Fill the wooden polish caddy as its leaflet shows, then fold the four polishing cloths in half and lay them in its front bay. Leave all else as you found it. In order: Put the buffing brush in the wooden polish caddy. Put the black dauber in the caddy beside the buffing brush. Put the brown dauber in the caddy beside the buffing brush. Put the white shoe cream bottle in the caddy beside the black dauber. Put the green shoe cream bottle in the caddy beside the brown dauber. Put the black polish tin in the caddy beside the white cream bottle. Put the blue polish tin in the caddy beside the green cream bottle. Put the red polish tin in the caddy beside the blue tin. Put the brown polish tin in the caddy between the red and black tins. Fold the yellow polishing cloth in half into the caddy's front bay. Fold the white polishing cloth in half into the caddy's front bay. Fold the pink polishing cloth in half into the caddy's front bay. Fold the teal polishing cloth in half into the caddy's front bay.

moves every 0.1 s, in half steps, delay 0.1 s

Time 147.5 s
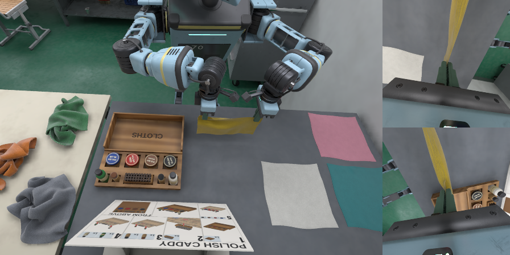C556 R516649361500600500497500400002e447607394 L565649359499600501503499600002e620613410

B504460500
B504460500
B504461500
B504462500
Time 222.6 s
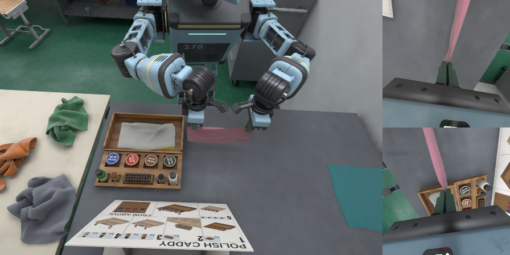C556 R506647348500600500498500400002e446610393 L555647346500600500503500600002e601611405

B505460500
B505460500
B505461500
B505461499
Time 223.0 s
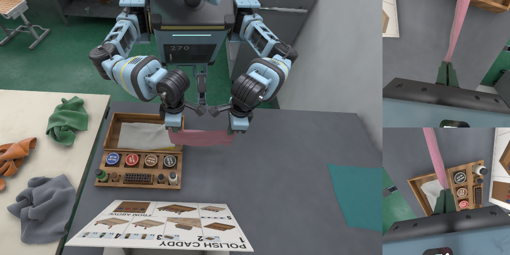C556 R488647344500600500498500400002e428610390 L537647342500600500503500600002e584611401

B505462500
B504462500
B504463500
B504464500
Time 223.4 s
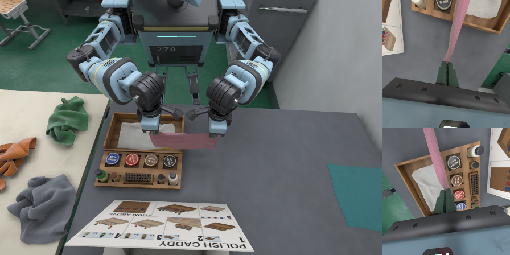C556 R472647341500600500498500400002e412610386 L521647339500600500503500600002e567611398

B505466500
B505467500
B504469500
B503470500
